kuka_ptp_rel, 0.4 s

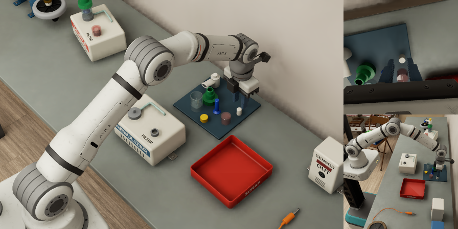R joints -6 56 68 0 56 4, 737 73 882, 0 -1 -100, 4 -100 1, 28. Torso joints 518. Base. Camera -69 -832 2229, 34 56 -76, 82 -57 -5

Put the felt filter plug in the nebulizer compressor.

PTP_REL {A1 0.16, A2 1.24, A3 1.52, A4 -0.02, A5 -2.78, A6 -0.14}
